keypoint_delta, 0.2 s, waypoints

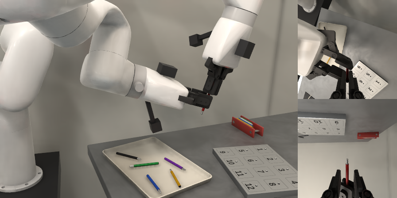R 121 242 733, 92 31 22, -24 0 97, 26. L 155 208 740, -30 95 -7, 68 27 68, 5. Camera 395, 0 32 95, 100 -1 0

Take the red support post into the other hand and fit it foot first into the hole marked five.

R492498497 L500500500497498497504501504
